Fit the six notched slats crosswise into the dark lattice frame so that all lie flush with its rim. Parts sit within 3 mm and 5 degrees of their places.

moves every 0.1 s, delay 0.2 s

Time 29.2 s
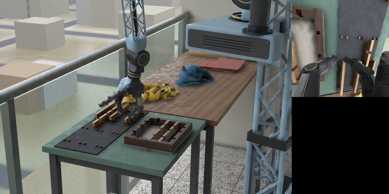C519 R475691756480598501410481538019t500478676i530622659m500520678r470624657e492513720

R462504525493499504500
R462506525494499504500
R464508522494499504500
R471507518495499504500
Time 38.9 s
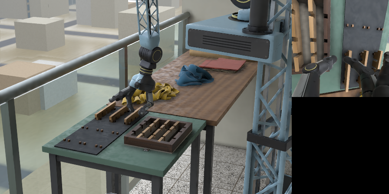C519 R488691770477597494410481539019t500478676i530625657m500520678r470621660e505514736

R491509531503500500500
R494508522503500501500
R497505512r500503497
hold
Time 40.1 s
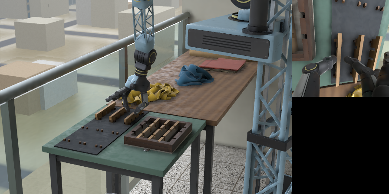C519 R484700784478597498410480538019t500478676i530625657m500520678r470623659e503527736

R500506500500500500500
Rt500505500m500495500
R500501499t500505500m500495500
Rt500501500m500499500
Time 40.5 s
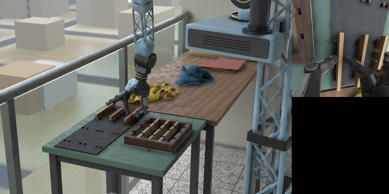C519 R484702784478597498410480538010t500482676i530625657m500516678r470621660e503530736

Rt500510496i500497503m500485494r500502498
R500496500t500519490i500493506m500470484r500498501
R500491500t500527485m500460475r500495504
R500483500501500499500i500492506m500462477r500493505
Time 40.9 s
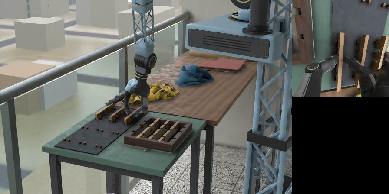C519 R484702784478597498410480538006t500484676i530622659m500514678r470619662e503529736

R500477500i500492506m500461477r500495504
R499476500t500526487i500492506r500497502
R500480500i500492505r500499500
R501488500500500500500i500492505r500499501
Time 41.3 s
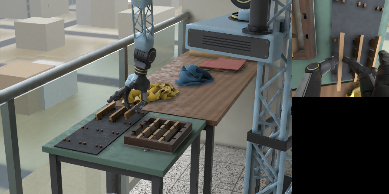C519 R484692784478598499410480538005t500485675i530612667m500513677r470609669e502522734

Ri500492505r500496502
Ri500492505r500494503
Ri500493504r500496502
R501499499r500495503
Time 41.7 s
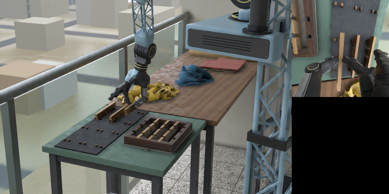C519 R484690784478598499410480538005t500485675i530602673m500513677r470604672e502519733

R505497495500494500500r500494503
R511495491500488500500
R519494485500481500500i500498501r500497501e511488508
R524493481500475500500r500497501e514486510
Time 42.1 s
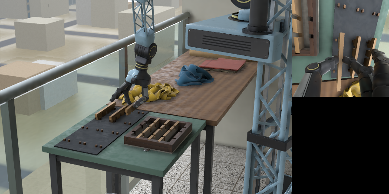C519 R487689782478598498407480530005t500485675i530599675m500513677r470598675e503517734

R528494478500471500500e513487509
R529496476500470499500e511489507
R529498475500469499500
R529499475499468499500
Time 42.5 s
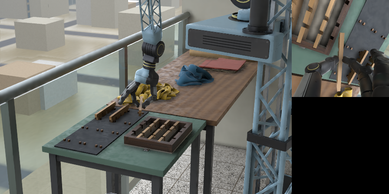C519 R500687772482598489403480485005t500485675i530597676m500513677r470596676e509511738

R530500476499468499500
R530500476500468500500
R530502475500469500500e510495507
R530503475499469499500e510496507
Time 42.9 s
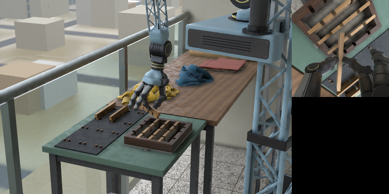C519 R511687763488598483418480446005t500485675i530597676m500513677r470596676e513508741

R528505476499471499500e506501505
R524507478500473499500e504503504
R520507482500478499500e504504504
R515506488500484500500e504504504
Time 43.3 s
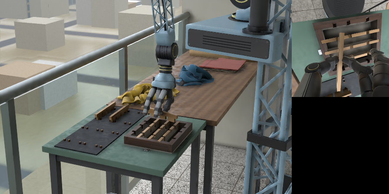C519 R523689752497598479449480416005t500485675i530597676m500513677r470596676e517508744

R508503493500492500500e502502502
hold
hold
hold
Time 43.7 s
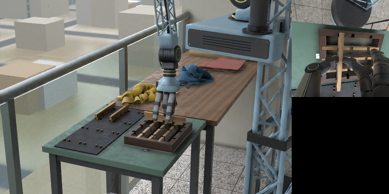C519 R527691749500598479462481409005t500485675i530597676m500513677r470596676e519509746

R501504500
R501509500
R500514499499500501500
R499516499498500501500
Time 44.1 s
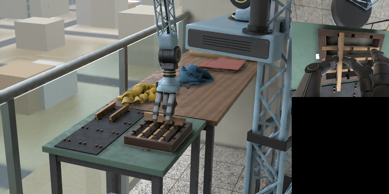C519 R527692749500598479462481410005t500485675i530597676m500513677r470596676e519510746

R500514500
R499509501
R500506500
R500502502
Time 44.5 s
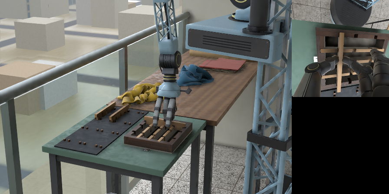C519 R528698749499597477462479410005t500485675i530597676m500513677r470596676e519516748

R501500501501500500500
R502500500502500499500
R501501499
R499502498
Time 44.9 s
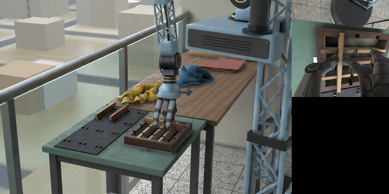C519 R528699749500598478462480410005t500485675i530597676m500513677r470596676e519517748

R499503499
R499504500
R499505500
R500506500
